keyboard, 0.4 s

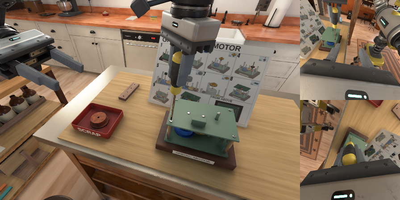R 62 168 276, -4 100 -2, -39 0 92, 29. L -170 147 248, 89 35 -30, -32 0 -95, 59. Base. Head 18 41. Camera 461, 0 66 75, 100 0 0

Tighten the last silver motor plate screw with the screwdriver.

R> s1 q51 x10
